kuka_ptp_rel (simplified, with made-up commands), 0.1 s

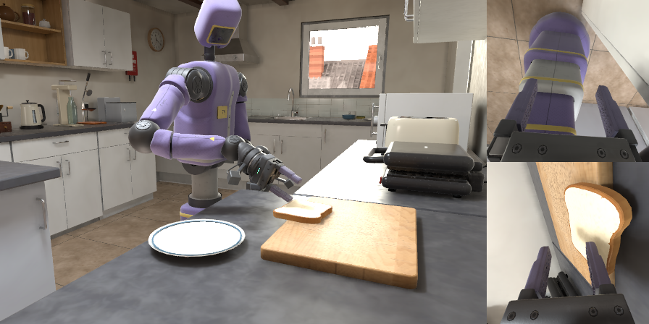R joints -1 58 -14 112 0 -42 -27, 417 -314 501, 89 -16 -44, -43 8 -90, 40. L joints 10 0 -50 96 6 -101 51, 224 -31 341, 0 0 -100, 0 -100 0, 68. Torso joints 433. Camera 650 -1074 708, -41 89 -18, 91 42 0

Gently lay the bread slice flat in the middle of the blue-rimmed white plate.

R: PTP_REL {A1 -3.28, A2 0.31, A3 1.80, A4 1.72, A5 -1.42, A6 -0.07, A7 1.34}
L: PTP_REL {A1 0.05, A2 -0.02, A3 0.04, A4 -0.09, A5 0.05, A6 0.02, A7 -0.04}
